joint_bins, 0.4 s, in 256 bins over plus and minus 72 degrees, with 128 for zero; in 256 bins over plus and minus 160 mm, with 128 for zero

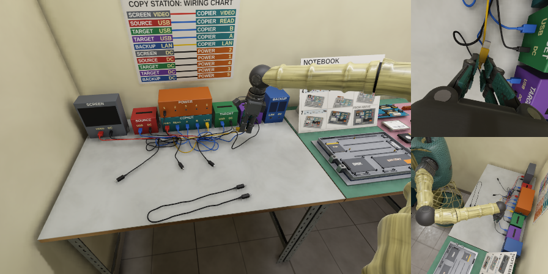R joints 122 61 49 101 -73 -70 -33, 737 -414 882, 4 11 -99, 91 -42 -1, 14. Torso joints 554. Base. Head -18 40. Camera 131 -28 1412, 73 -24 -64, -31 -95 0

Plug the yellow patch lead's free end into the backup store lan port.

133 137 123 123 121 127 184 25 128 128 128 128 128 128
